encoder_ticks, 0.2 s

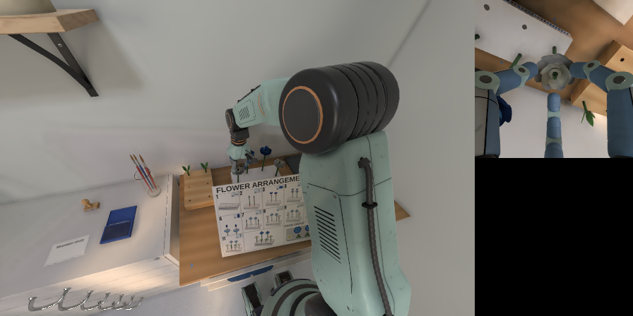R joints -6 23 97 -1 52 -77, 490 53 968, 0 0 -100, 12 99 0, 43, tips 0 -30 147, 25 15 147, -25 15 147. Torso joints 259. Base. Camera 50 187 1509, 66 -20 -72, -28 -96 0
1980,2306,3152,2037,2634,1175,43,0,-30,147,25,15,147,-25,15,147,259,0,0,2048

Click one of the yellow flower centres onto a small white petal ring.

1980,2293,3145,2037,2654,1175,33,0,-25,147,21,12,147,-20,12,147,259,0,0,2048
